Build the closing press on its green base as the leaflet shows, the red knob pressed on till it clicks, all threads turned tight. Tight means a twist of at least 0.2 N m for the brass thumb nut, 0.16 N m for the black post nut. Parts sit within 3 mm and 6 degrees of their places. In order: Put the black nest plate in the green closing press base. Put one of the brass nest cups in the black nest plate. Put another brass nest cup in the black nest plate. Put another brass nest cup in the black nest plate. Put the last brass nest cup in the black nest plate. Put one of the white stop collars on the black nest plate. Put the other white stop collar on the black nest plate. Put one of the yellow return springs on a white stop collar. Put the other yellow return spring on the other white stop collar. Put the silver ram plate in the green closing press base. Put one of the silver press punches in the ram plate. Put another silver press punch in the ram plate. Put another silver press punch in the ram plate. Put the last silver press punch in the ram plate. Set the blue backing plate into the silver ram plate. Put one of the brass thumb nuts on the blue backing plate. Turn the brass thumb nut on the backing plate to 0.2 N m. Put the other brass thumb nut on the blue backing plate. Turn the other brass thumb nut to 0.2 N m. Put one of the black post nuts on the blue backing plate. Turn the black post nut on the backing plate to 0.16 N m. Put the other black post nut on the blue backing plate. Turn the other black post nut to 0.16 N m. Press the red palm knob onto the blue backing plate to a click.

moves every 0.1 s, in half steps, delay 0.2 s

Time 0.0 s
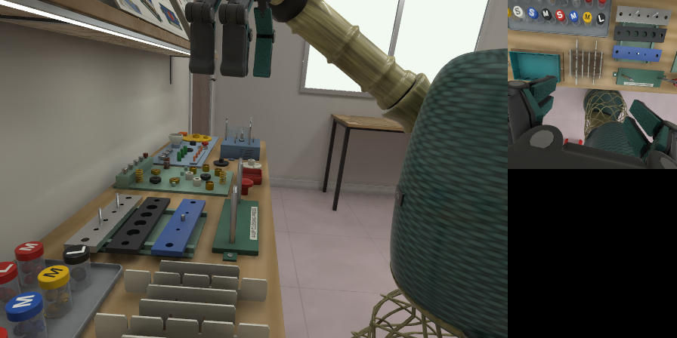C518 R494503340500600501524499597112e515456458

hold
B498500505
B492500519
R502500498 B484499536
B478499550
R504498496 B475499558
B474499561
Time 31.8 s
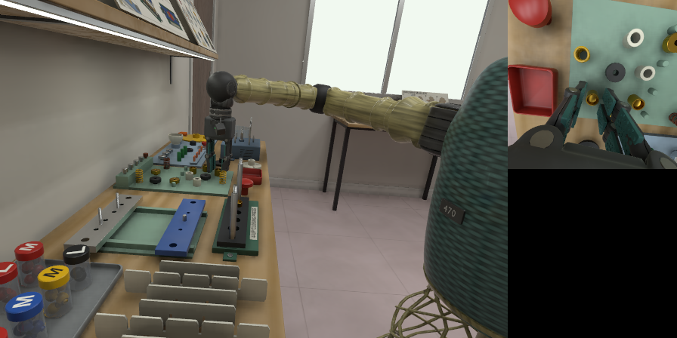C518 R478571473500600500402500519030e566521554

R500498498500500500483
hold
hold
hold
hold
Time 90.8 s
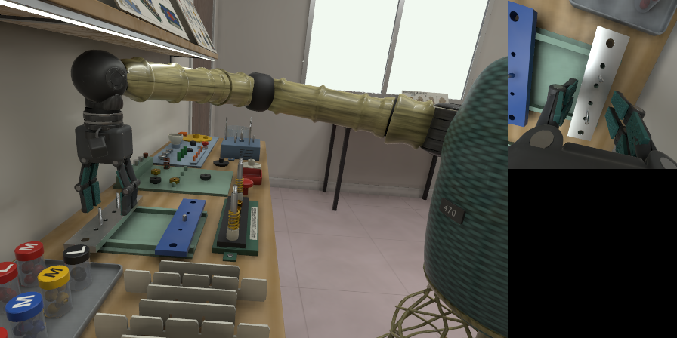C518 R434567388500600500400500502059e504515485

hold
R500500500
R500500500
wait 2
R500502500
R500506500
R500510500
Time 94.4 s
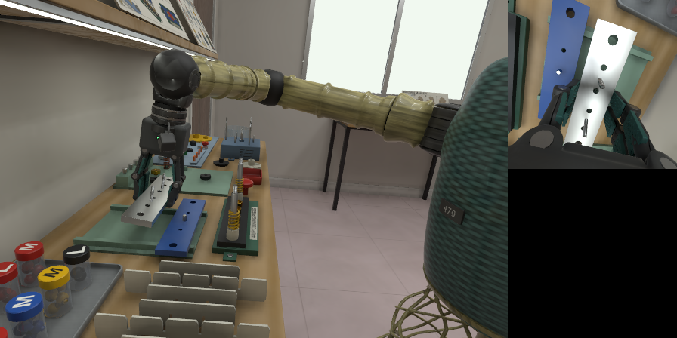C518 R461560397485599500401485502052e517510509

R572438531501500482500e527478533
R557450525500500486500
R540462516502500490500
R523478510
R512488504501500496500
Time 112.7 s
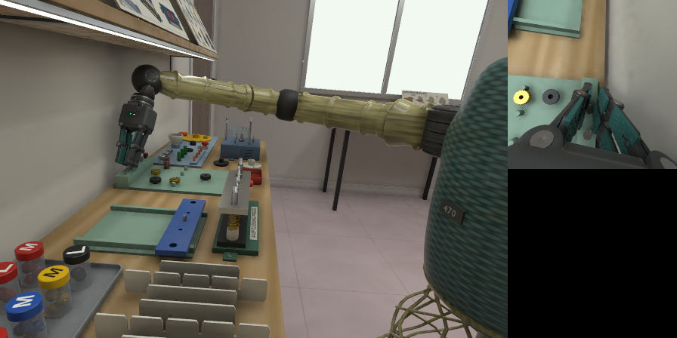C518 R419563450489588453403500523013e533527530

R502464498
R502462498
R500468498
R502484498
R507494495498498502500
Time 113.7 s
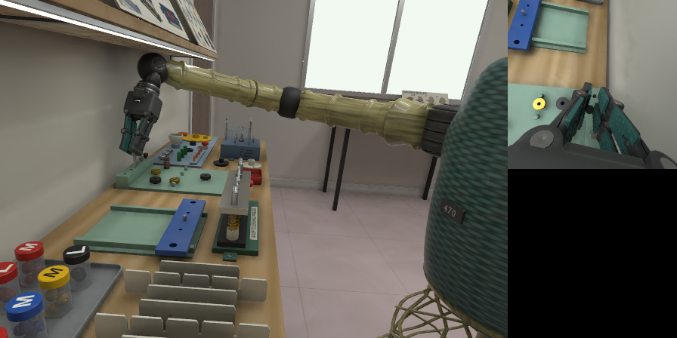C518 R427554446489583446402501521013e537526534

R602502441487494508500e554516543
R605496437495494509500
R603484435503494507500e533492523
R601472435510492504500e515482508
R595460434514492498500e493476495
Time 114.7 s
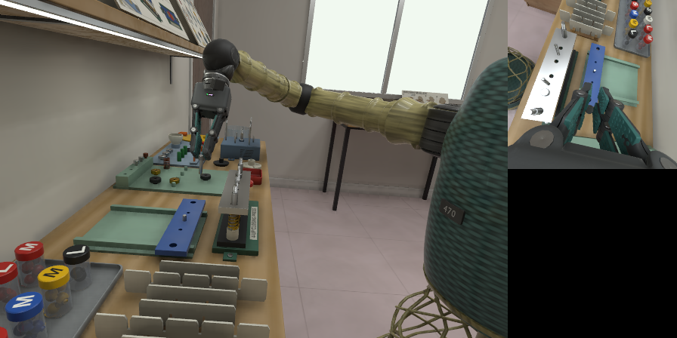C518 R481540409493586449400496507013e545520540

R567488458503494494500
R550506475503496494500
R528512490
R511510496500498498500
hold
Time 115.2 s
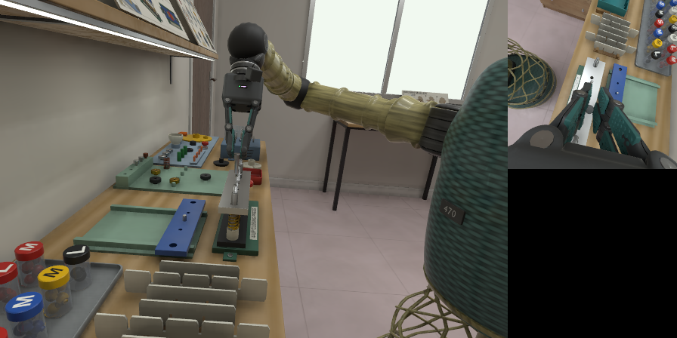C518 R495539401498588452400499502013e541516537

hold
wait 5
R500504498
R500508500
R500510500
R500510500
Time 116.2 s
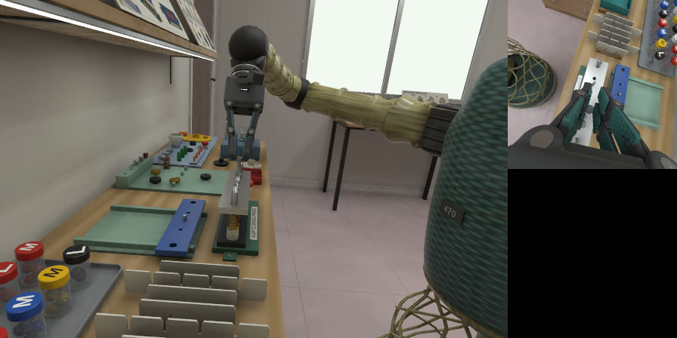C518 R495540401499588452400500502013e541517537

R500510500
R500510500
R500510498
R500510498
R502510500
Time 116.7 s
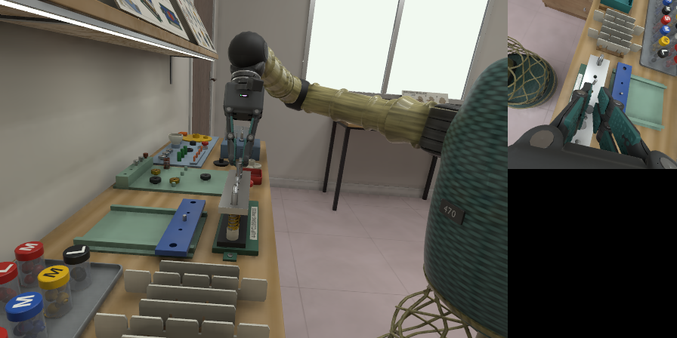C518 R495543402499588452400500502013e541518537

R502510500
R500512500e498508498
R500512500e498508498
R500510500e498506498
R502510500e500506500
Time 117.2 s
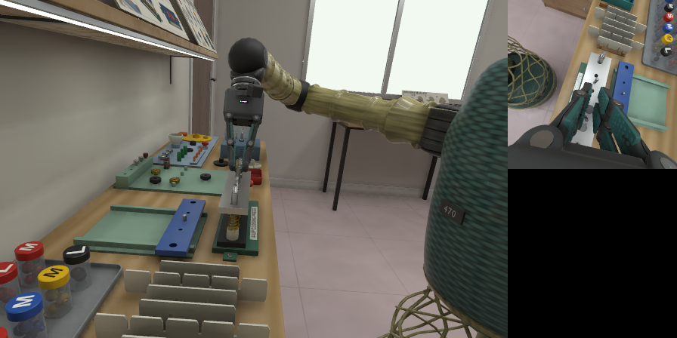C518 R495546401499588452400500502013e542520538

R500512498
R500512500
R500510500
R502510500
R500510500
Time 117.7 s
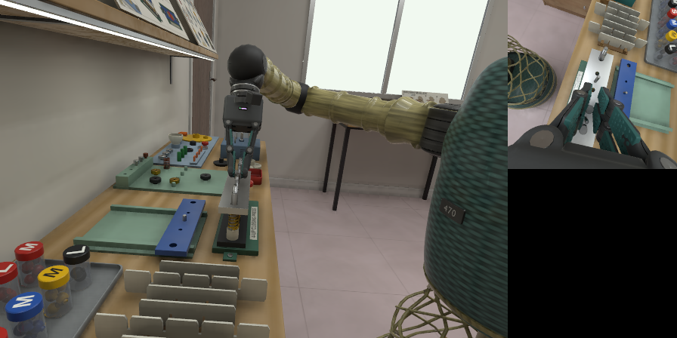C518 R495550401499588452400500502013e542521538

R500508500
hold
hold
hold
hold
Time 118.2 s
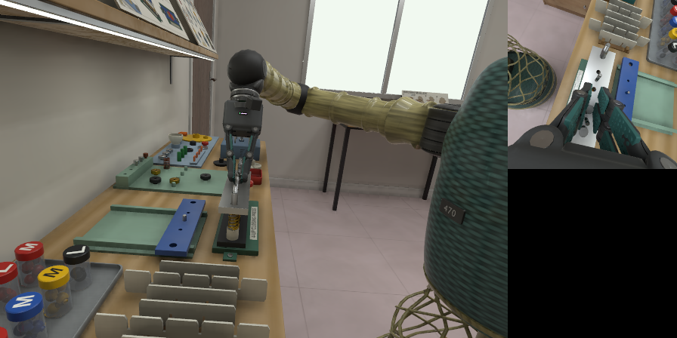C518 R495551401499588452400500502013e542522538

R500500500500500500510
R500500500500500500509
hold
hold
R500494498
R500482498
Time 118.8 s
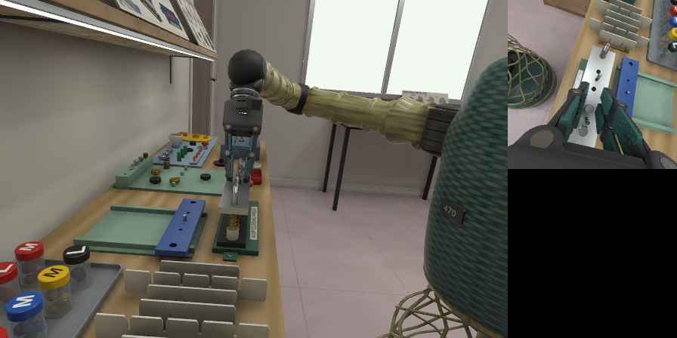C518 R495551402499588452400500502023e542522538

R494466501502500500500
R481448507502502498500e490480488
R463450517502504498500e493486493
R444470532500504500500e503498505
R430498550497506504500e516508515
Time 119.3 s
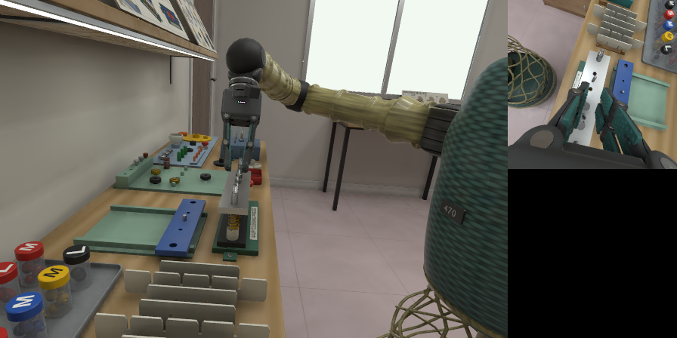C518 R491541403499588453400500503023e541518537

R419526564495508505500e527524524
R416544572491510507500
R416550574489510508500
R418550574488510510500
R416546574489508508500e525532520
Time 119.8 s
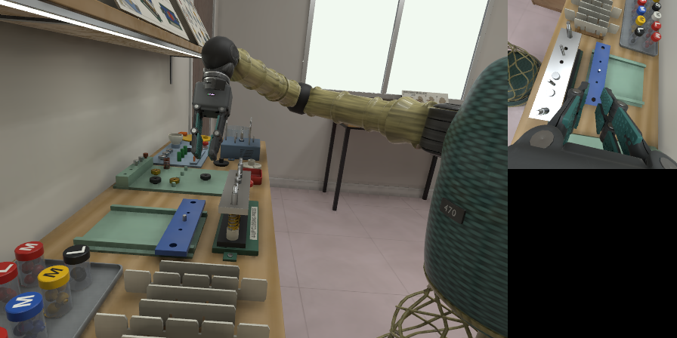C518 R471547419493585448401497510023e548523543

R411538575491508503500e511528508
R407528577494508499500e493516495
R406516572499506496500e478508484
R404504570503506494500e466504474
R404498568507506495500e455492467
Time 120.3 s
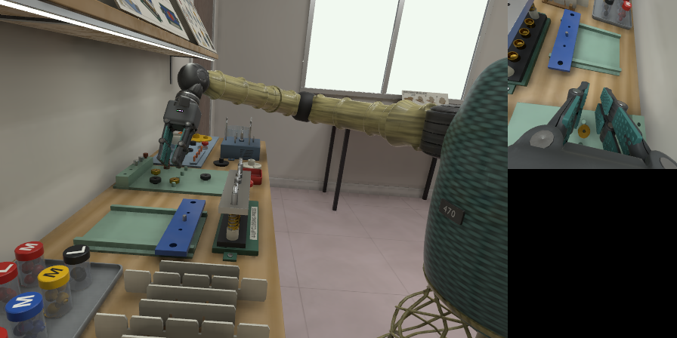C518 R444557442488581442402497517023e548529543

R411496565513506496500e453482464
R425496553515506496500e455486463
R446504536514506498500
R468514521512504498500
R484512510
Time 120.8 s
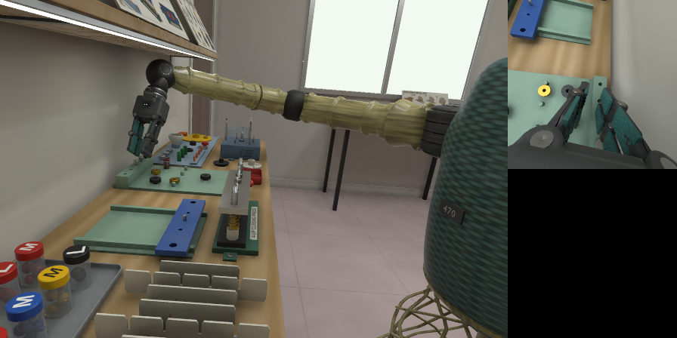C518 R423557457489585449402500521023e537527534

R496506501504502501500
R500502498
hold
hold
hold
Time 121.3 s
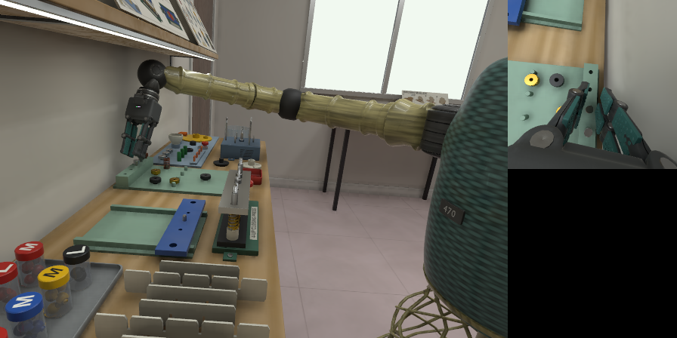C518 R420560460489588453403500523023e536526533

hold
R498508500
R498516502
R498518502
R500512500
hold
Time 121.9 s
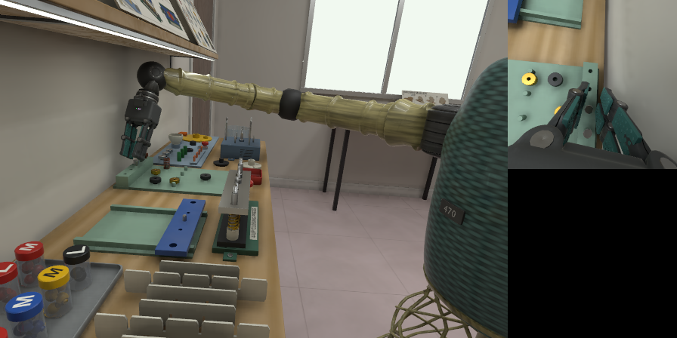C518 R419563460489588453403500523023e536527533

R500500498
R500500500500500500484
hold
hold
R500498498
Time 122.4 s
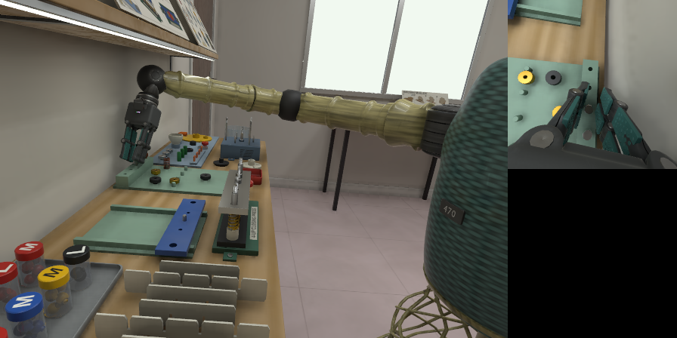C518 R419563460489588453403500523014e536527533

hold
hold
R500486498
R500474498
R502464498e496492497
R502462498e498496498
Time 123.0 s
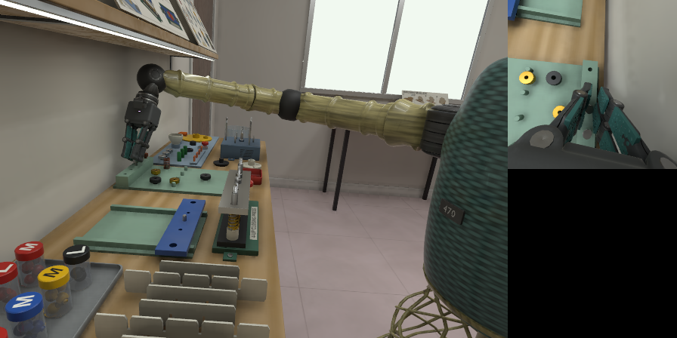C518 R419561460489588453403500523013e536526533

R500472500e498494498
R500482498
R507490493498498500500
R518494489494498501500
R532494479488498502500
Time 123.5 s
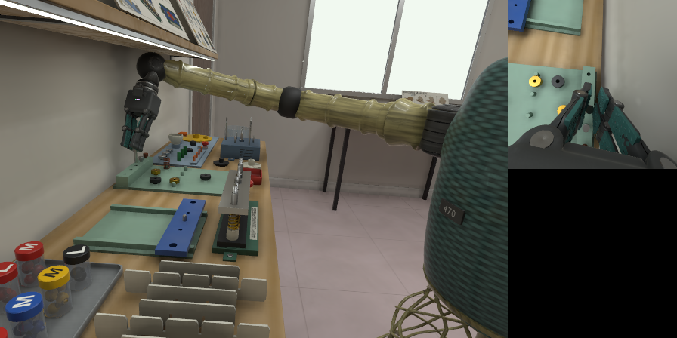C518 R420554459489587452402500522013e535525532

R549494469482496501500
R570500454479494503500
R586502442479494507500e556528543
R593500435484496510500e554524541
R596498432493496509500e551506536
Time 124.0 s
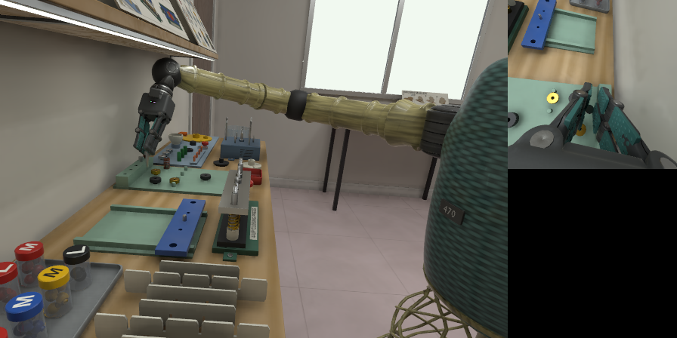C518 R436554449488579440402499519013e546529541

R598490426501496506500e535494524
R594480426507494505500e517488511
R587472422514492500500e490480496
R581464419517492495500e472470482
R580458417517492493500e460468472
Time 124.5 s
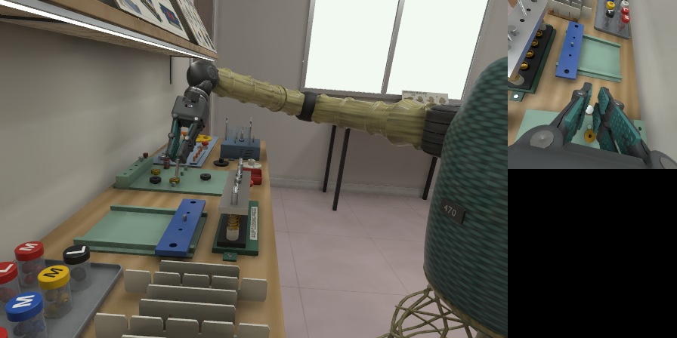C518 R463550427487581443401493514013e553527546

R578456415513492492500e455470467
R574456414511490494500e451468462
R574460412507490495500e452468458
R572466416505492495500e456468459
R566476423503492496500e459478461
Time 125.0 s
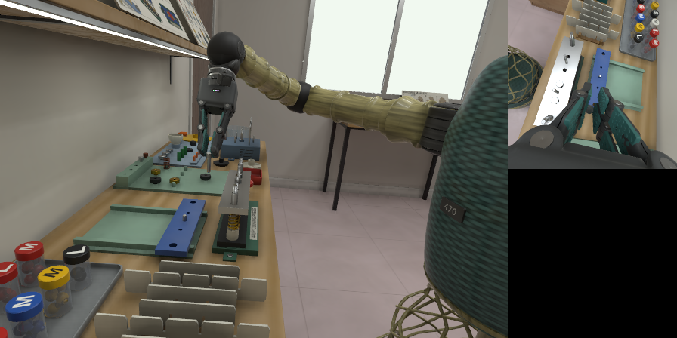C518 R483539406494587450400497506013e541518537

R552494439503494496500
R534512461500496498500
R517516480
R507512493
R503506496
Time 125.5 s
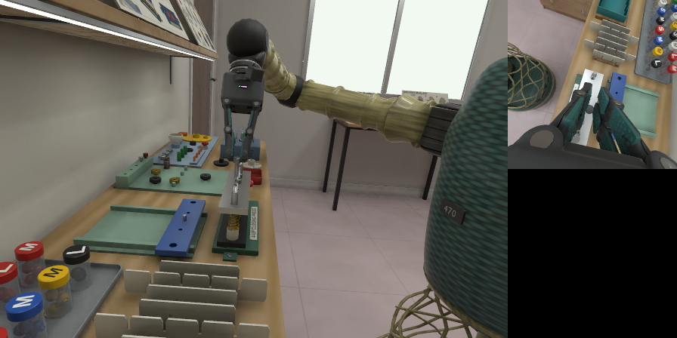C518 R495539393498588452400499502013e534515531

hold
hold
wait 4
R500502500
R498506500
R498510500
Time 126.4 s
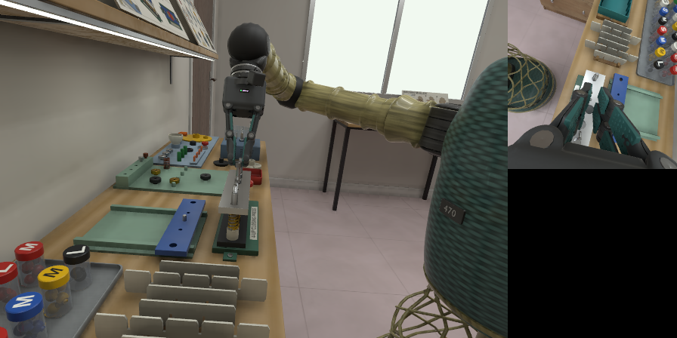C518 R495540392499588452400499502013e534516531

R500512500
R500510500
R500510500
R500512500
R500512500
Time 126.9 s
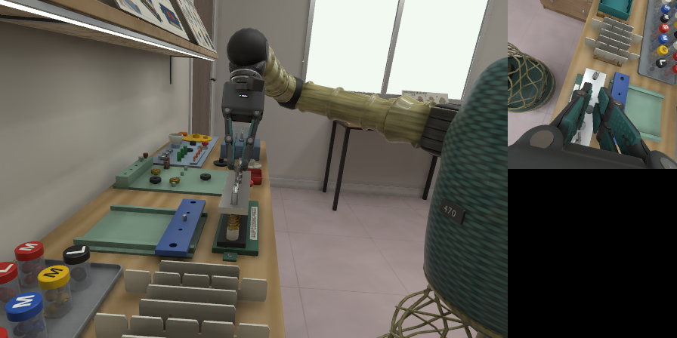C518 R495542392498588452400499502013e535517531

R500510500e498510498
R500510500
R500512500
R500510500
R500510500
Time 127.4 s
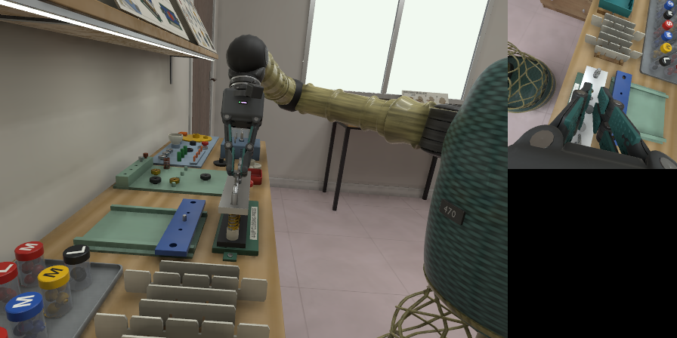C518 R495546393499588452400499502013e535519531

R500510500
R500512500
R500512500
R500510500
R500510500
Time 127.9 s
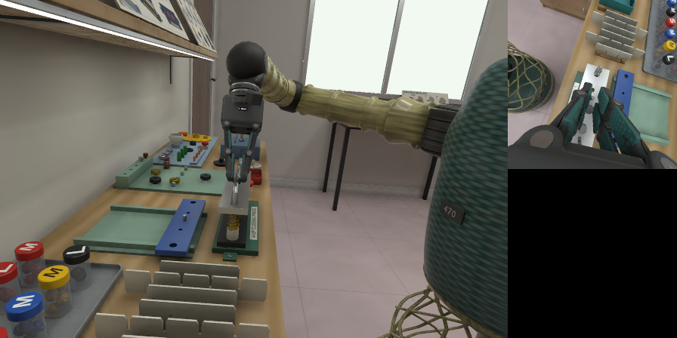C518 R495549393499587452400499502013e535520532

R500512500
hold
hold
hold
R500500500502500500510
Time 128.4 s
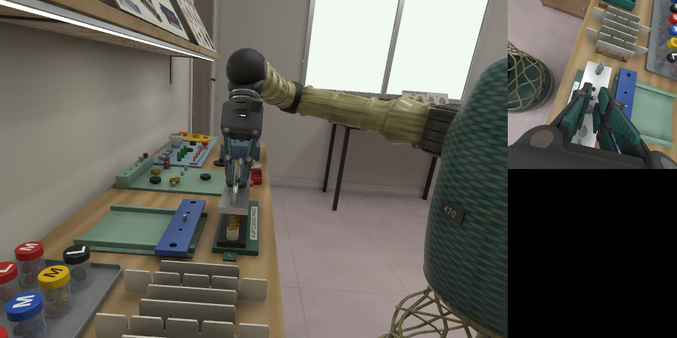C518 R495551393499588452400499502013e535520532

R500500500502500500509
hold
hold
R500494498
R500482498e498500500
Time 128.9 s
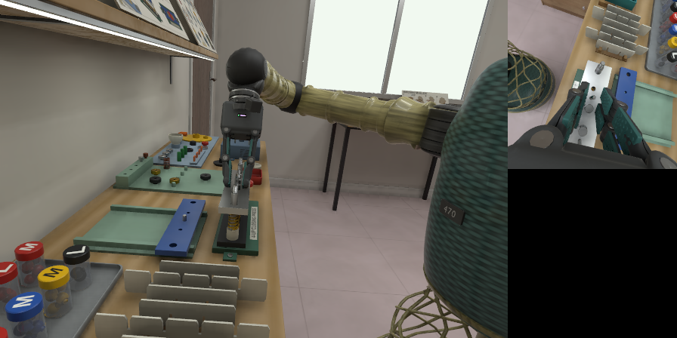C518 R495551393499588452400499502023e535520532

R495470505
R483460518498502498500
R465462533
R443480552498504502500e521504519
R431502568497506504500e529514525
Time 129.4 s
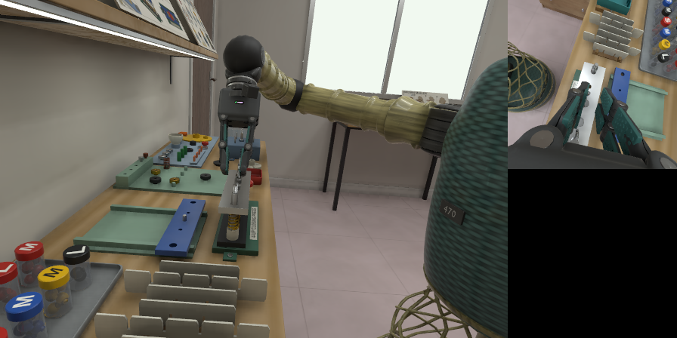C518 R491543397499588452400500503023e537518533

R427518580497506504500e537520534
R428528584495508503500e539528534
R428536584493508505500
R430540584493508507500
R430538584491508507500
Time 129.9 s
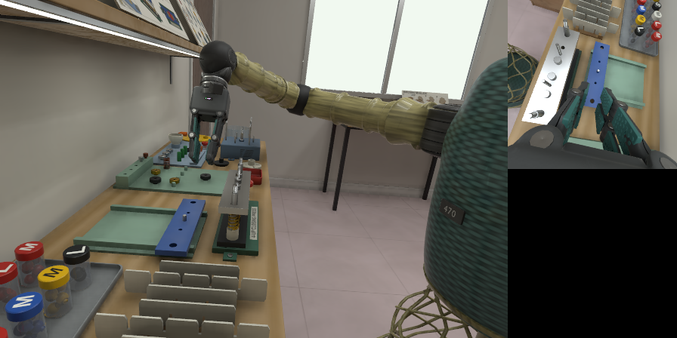C518 R469550421492585447400497509023e546524542

R428532584491508505500e527524520
R424528583494508501500e517526511
R421520581496506499500
R417512578498504498500
R417504578503506496500
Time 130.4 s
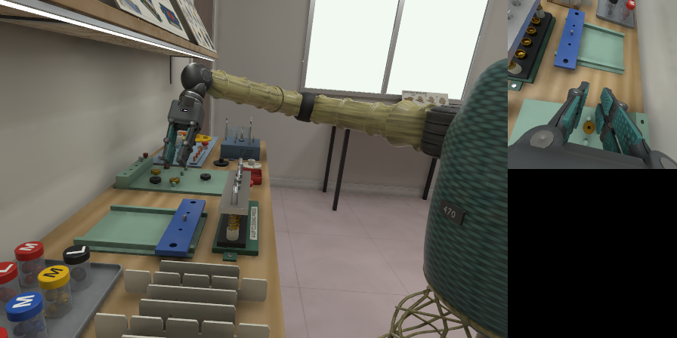C518 R450557442488581442401496516023e552529546

R415498576505506495500e464498474
R418492574509506495500e458498469
R423492567513506496500
R437496553512506498500
R456506536512504498500
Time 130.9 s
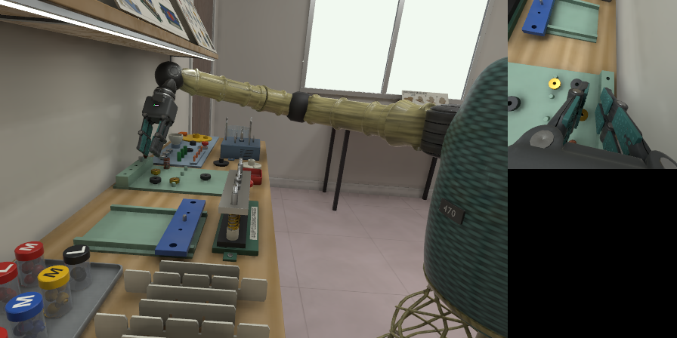C518 R427557464489584447402500520023e543528539

R475514520512504498500
R487512506
R496504499
hold
hold
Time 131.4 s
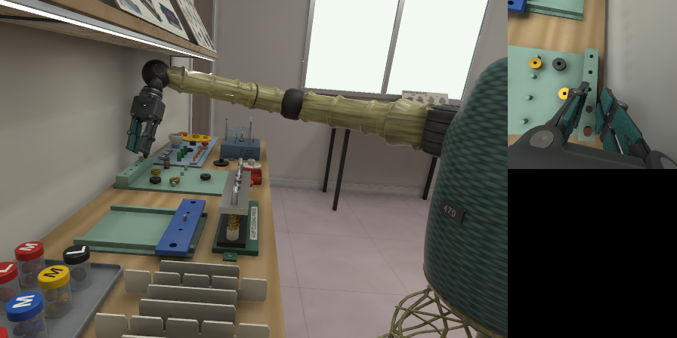C518 R420559470489588453403500522023e538526535

hold
hold
hold
R500510498
R498520500
R498518500
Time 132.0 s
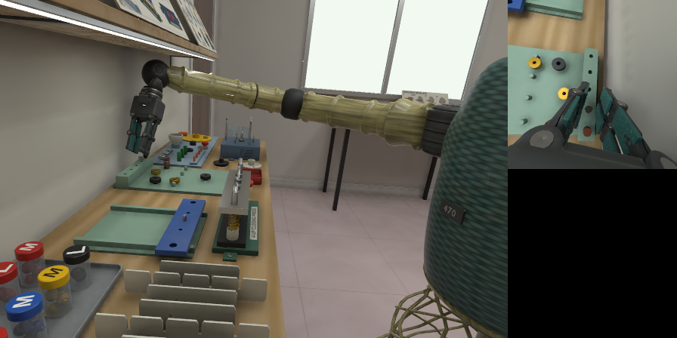C518 R420561469489588453403500522023e538526535

R500512498
hold
hold
R500500500500500500484
hold
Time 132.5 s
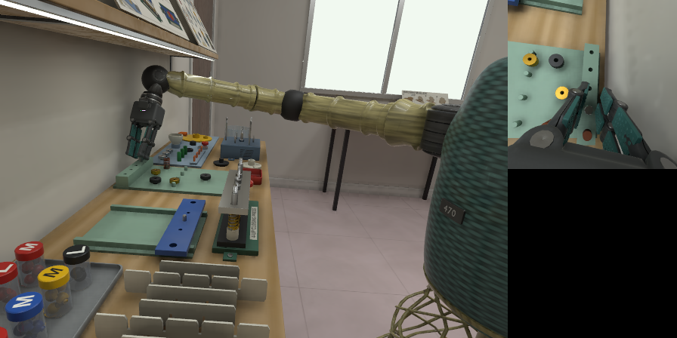C518 R419563469489588453403500522023e539527535

hold
R502498498
hold
hold
R500488498
R500474498e494498497
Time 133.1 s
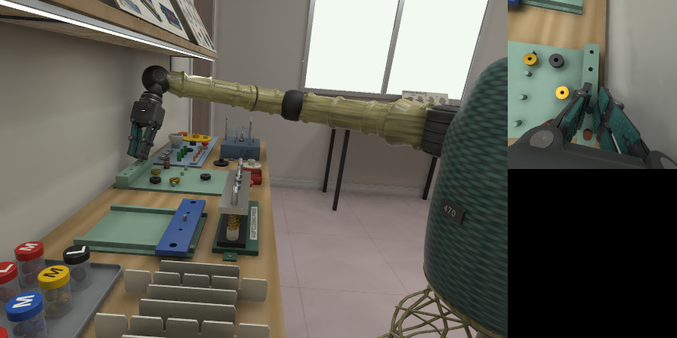C518 R420563470489588453403500522013e539527535

R500464498
R500462498
R500470498
R502482498
R507492493498500500500
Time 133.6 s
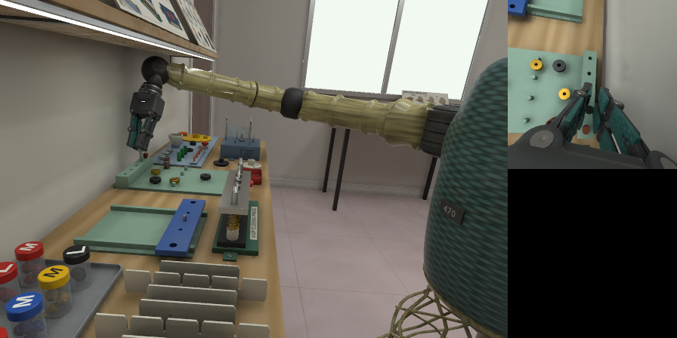C518 R420555469489588453403500522013e538525535

R516494486494498501500
R532494475490498502500
R548494463483496503500e532518529
R565498447479496505500e545526535
R579502433479496507500e554524541
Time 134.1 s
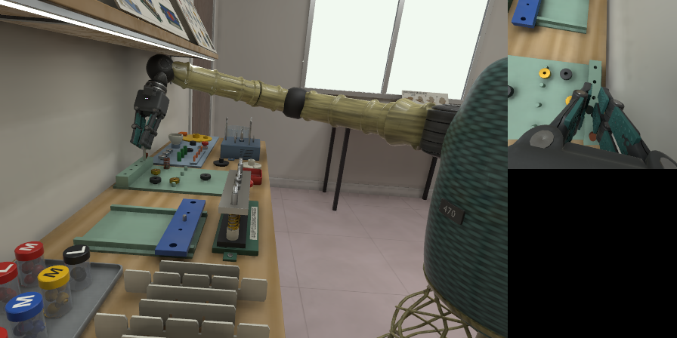C518 R426554464489584447402500521013e543527539

R587502424484496510500e555516539
R589496419492496511500e548508532
R588490414498496510500e529498519
R584484412505496507500e513490508
R577478411510494502500e491486495
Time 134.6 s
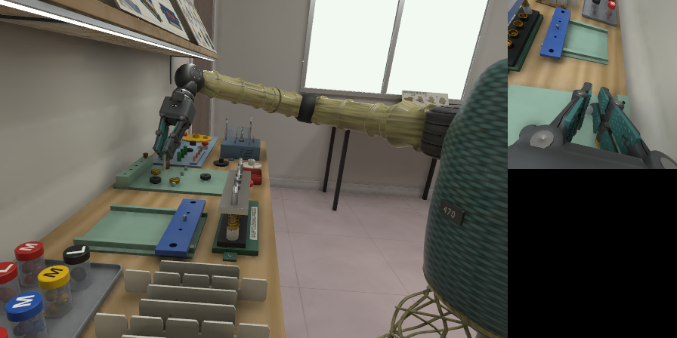C518 R449553443483577438402493518013e555530548

R573470408515492496500e471478481
R567464405515492494500e456472471
R564460403513492494500e447466461
R562460402511492492500e440470454
R560460402509492493500e439472450
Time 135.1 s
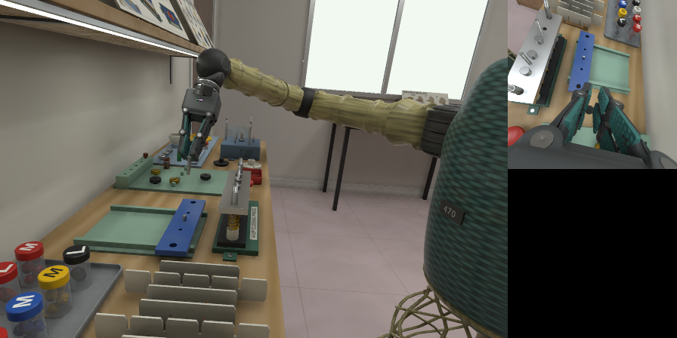C518 R469545418488584447401493511013e547523542

R558462400505492495500e441466446
R560468400503492496500e445470447
R561476408503492496500e449476448
R561486418503494496500e457480453
R551506443501496496500
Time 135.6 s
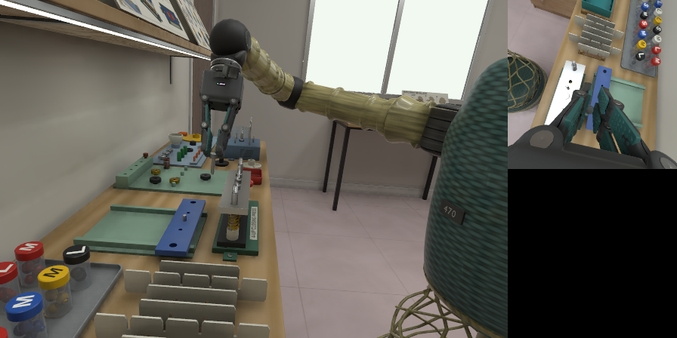C518 R488536389496587452400497503013e532515528

R537520467501496496500
R520520487
R509512495500500498500
hold
R500502500
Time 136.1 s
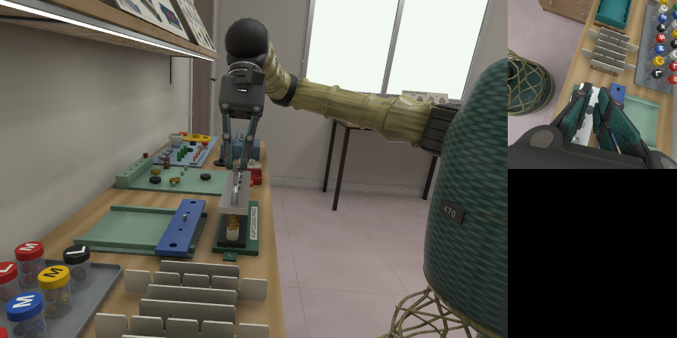C518 R495539383499588452400500502013e528514523

hold
R500500500
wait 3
R500502500
R500506500
R500510500
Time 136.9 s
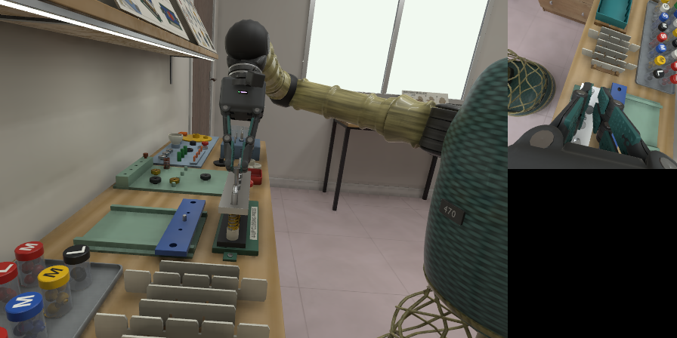C518 R495540383499588452400500502013e528514524

R500512500
R500510500
R502510498
R502510498e500510502
R500510500e500512502
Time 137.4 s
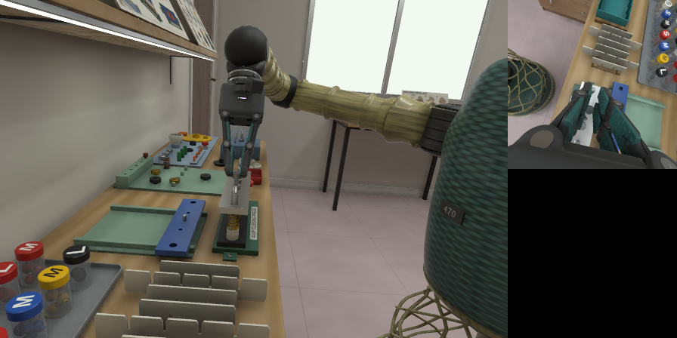C518 R495543383499588452400500502013e528515524

R500512500
R500512498
R500510498
R500510500
R502510500
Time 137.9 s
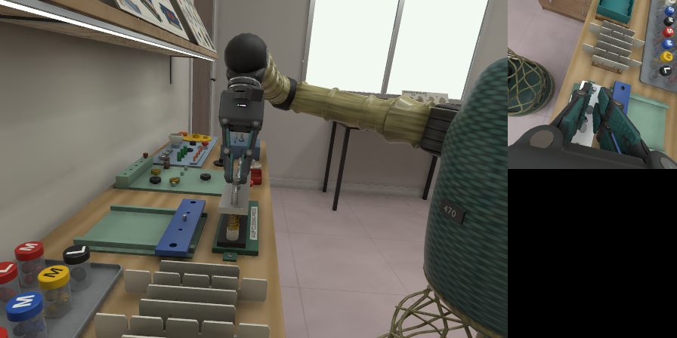C518 R495546383499588452400500502013e528517524

R502510500
R500510500
R500510500
R500510498
R500510498
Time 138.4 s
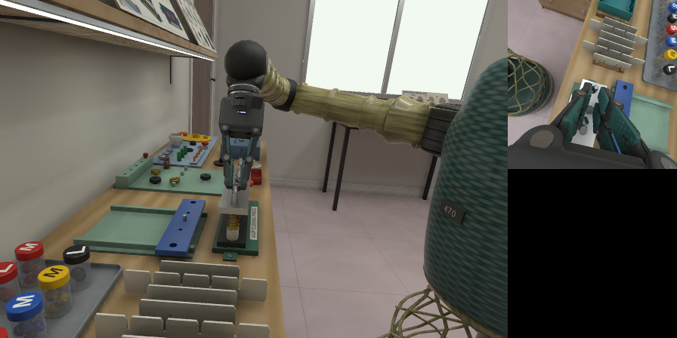C518 R495549383499588452400500502013e528518525

R500510500
R500508500
hold
hold
R500498500500500500510
